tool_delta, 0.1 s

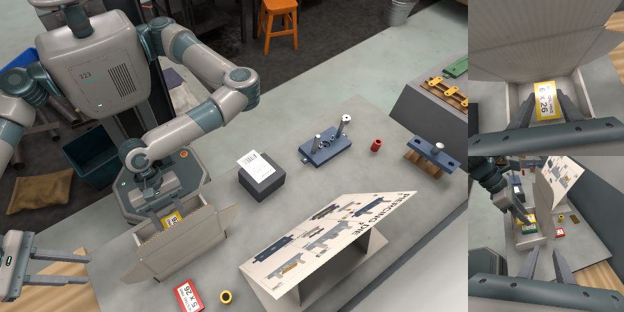R -388 692 170, 66 74 10, 15 0 -99, 36. L -208 796 304, 22 91 -36, -86 0 -51, 56. Base. Camera 905, -4 82 57, 100 5 0

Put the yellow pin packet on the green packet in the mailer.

R500500500500500500500 L494499526500500500491 B500500500
